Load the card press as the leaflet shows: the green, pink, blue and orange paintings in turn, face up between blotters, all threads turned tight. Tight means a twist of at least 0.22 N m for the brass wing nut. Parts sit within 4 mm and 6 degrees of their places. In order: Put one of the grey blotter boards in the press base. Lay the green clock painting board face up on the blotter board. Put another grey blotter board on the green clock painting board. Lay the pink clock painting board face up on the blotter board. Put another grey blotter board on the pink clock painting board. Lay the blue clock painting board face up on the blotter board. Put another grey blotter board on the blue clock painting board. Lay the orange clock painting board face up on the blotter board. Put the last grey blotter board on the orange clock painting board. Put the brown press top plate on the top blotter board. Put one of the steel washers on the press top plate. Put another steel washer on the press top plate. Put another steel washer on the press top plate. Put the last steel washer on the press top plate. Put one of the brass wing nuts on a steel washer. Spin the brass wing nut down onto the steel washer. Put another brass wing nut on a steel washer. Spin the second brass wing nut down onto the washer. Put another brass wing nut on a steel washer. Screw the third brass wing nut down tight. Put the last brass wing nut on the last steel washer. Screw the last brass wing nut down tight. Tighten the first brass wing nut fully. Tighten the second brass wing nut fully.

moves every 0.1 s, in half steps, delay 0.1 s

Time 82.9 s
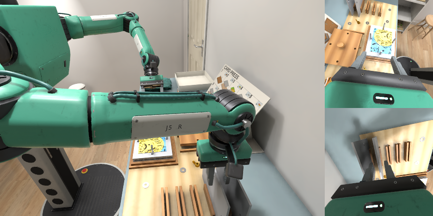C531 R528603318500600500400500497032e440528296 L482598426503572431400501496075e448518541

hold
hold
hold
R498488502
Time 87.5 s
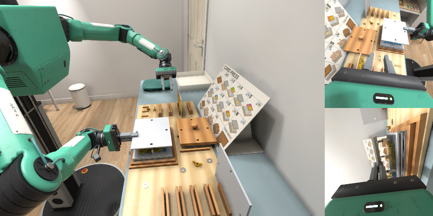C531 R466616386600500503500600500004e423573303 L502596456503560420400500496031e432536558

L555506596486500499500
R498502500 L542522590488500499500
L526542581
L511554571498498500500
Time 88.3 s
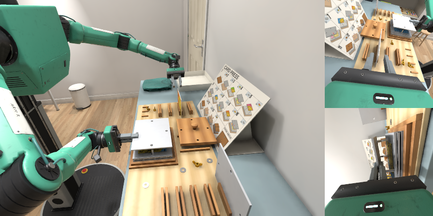C531 R466617386600500503500600500004e423574304 L516608489504551414400501496031e428548557

L498500500500500500500
hold
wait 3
R498498498 L496496498
hold
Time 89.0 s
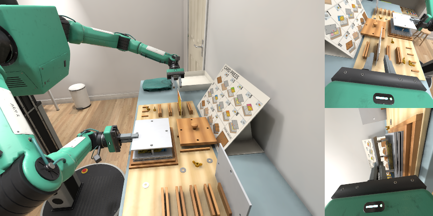C531 R466617386600500503500600500004e423574304 L516609489504550414400501496031e428548557

R498498498 L498496498
hold
hold
R498502500 L499502494
R498506500500500502500 L497506486
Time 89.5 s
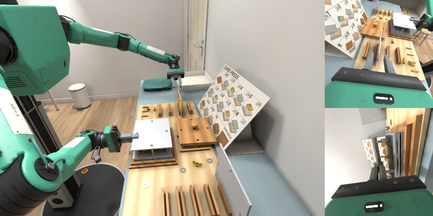C531 R466617386600500503500600500004e423574304 L516608489504550414400501496031e428548557

R498514498499500506500 L498514474
R498518498499500508500 L499518464
R498520498501500510500 L500518462502500500500
R498516500501500510500 L499516468
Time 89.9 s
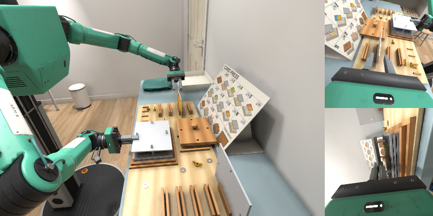C531 R466621386600505503495600499004e422574304 L516612483504551414400501496031e430551554

R498510500 L498510480
R498504500500500502510 L497504492500500500469
R498500500500500500509
hold
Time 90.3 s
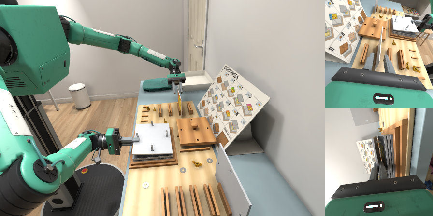C531 R466623386600509503491600500013e422574304 L516614480504551414400501496020e431552553

R498498500500500500500
hold
hold
R494498499
R486498499e504498502
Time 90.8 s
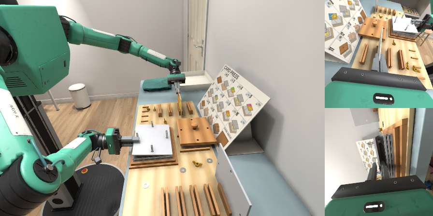C531 R466623386600509503491600500013e422574304 L516614479504551414400501496001e431552553

R476498498 L498490498
R464496499 L498452498e505472511
R456494498 L498412496e502452522
R460480498e477508488 L498394480e504448518
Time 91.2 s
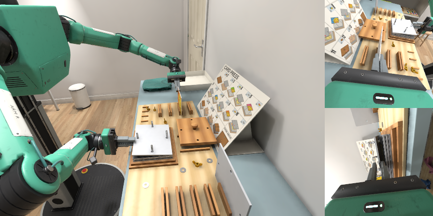C531 R461623386600509503491600500013e421575303 L516608479504551414400501496001e431549554

R470464497500500500517e470504479 L498400460
R484442496500500498500 L498414434500500504500
R498424500500500496500 L500428416499500512500
R512410503501500494500 L497444405498500524500
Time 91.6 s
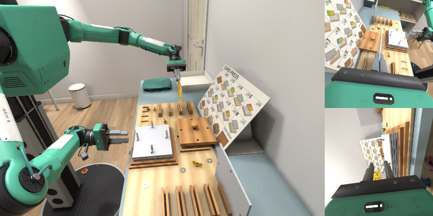C531 R456611386600508503492600500030e417574299 L516587467502551414400497496001e434538555

R518408504501500490500e519470490 L493458409498500538500
R518416504501500488500e523472494 L486472414497500552500
R518430504499500490500e518476496 L484484418496500560500
R512452503499500492500e510486497 L482496420496500564500
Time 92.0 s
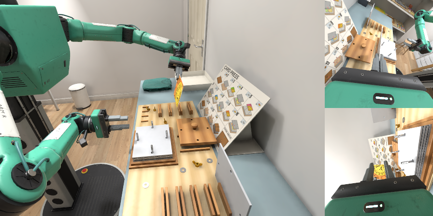C531 R460594386600502503498600500030e420569297 L514581448485547413407462496001e444535543

R506470503501500494500e506492499 L477502421498500566500
R502486500e504496500 L471508421498500566500
L469510421498500564500
L463518422498500566500
